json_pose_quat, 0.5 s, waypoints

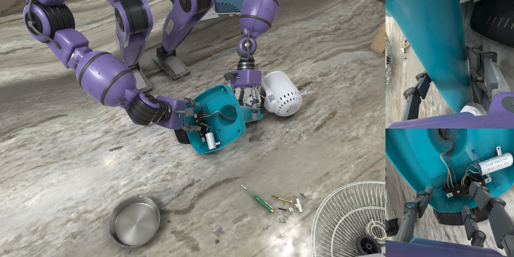R 423 -42 120, -17 71 -68, 45 -56 -70, 66. L 492 149 70, 59 -38 -71, -81 -26 -53, 68. Camera 931 -348 778, -54 33 -78, 53 85 -1
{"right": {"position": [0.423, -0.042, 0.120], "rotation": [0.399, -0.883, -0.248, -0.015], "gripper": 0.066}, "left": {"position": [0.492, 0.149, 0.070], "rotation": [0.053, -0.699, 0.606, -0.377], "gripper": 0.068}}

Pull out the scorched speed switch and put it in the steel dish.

{"right": {"position": [0.440, -0.055, 0.094], "rotation": [0.458, -0.885, 0.019, 0.085], "gripper": 0.026}, "left": {"position": [0.492, 0.150, 0.070], "rotation": [0.059, -0.697, 0.609, -0.374], "gripper": 0.050}}
